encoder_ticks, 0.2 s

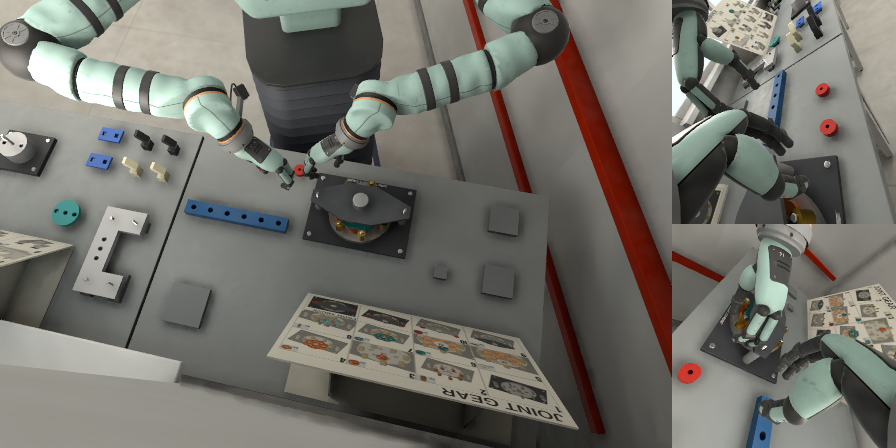R joints 77 70 -77 127 79 -54 49, 422 -116 121, 0 0 -100, 64 77 0, 36, tips 13 15 104, 20 64 106, 5 63 106. L joints 81 45 -83 114 83 -49 29, 398 -15 79, 0 0 -100, -26 97 0, 35, tips 13 -16 104, 20 -63 105, 5 -63 105. Torso joints 270. Base. Camera 851 -31 924, -36 2 -93, 14 99 -3
2921,2840,1177,3495,2943,1430,2601,36,13,15,104,20,64,106,5,63,106,2970,2564,1106,3343,2994,1489,2376,35,13,-16,104,20,-63,105,5,-63,105,270,0,0,2048

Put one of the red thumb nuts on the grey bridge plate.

2921,2840,1176,3494,2944,1430,2600,36,13,15,105,20,63,106,5,63,105,2953,2482,1097,3350,2868,1442,2549,35,13,-15,104,20,-63,105,5,-64,105,270,0,0,2048
